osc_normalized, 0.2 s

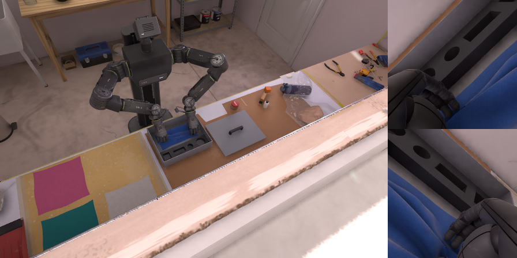R 500 -86 24, 2 4 -100, 100 -4 2, 22, tips 13 22 104, 17 57 105, 3 55 105, -11 57 102, -23 58 92. L 521 85 23, 1 -4 -100, -100 7 -1, 27, tips 13 -19 104, 17 -59 105, 3 -58 105, -11 -58 102, -24 -58 91. Base. Camera 1217 -342 1248, -47 31 -83, 45 89 7

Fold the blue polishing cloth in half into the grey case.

[0.000, 0.000, 0.000, 0.000, 0.000, 0.000, 0.63, 0.001, 0.017, 0.000, 0.000, -0.019, 0.000, 0.000, -0.023, 0.000, 0.000, -0.023, 0.000, 0.000, -0.023, 0.000, 0.000, 0.000, 0.000, 0.000, 0.000, 0.000, 0.51, 0.000, -0.017, 0.000, 0.000, 0.012, 0.000, 0.000, 0.023, 0.000, 0.000, 0.023, 0.000, 0.000, 0.022, 0.000, 0.000, 0.000, 0.000]
